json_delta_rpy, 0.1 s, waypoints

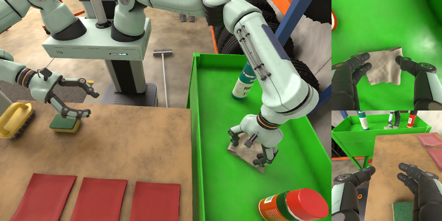R 520 110 897, 2 82 -57, 99 -8 -8, 60, tips 0 -42 177, 15 41 178, -15 41 178. L 612 694 789, 2 2 -100, -64 -77 -3, 66, tips 0 34 177, 15 -54 178, -15 -54 179. Camera 872 433 1345, -60 -6 -80, -8 100 -2

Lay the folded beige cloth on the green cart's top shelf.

{"right": {"position": {"x": 0.8, "y": 0.3, "z": -0.1}, "thumb": {"thumb_x": 0.0, "thumb_y": -0.2, "thumb_z": 0.0}, "index": {"index_x": 0.0, "index_y": 0.2, "index_z": 0.0}, "middle": {"middle_x": 0.0, "middle_y": 0.0, "middle_z": 0.4}}, "left": {"position": {"x": 0.5, "y": -0.4, "z": -0.6}, "rotation": {"roll": 0.1, "pitch": -0.3, "yaw": 0.0}, "thumb": {"thumb_x": 0.0, "thumb_y": 0.3, "thumb_z": 0.1}, "index": {"index_x": 0.0, "index_y": -0.4, "index_z": 0.0}, "middle": {"middle_x": 0.0, "middle_y": -0.5, "middle_z": 0.2}}}
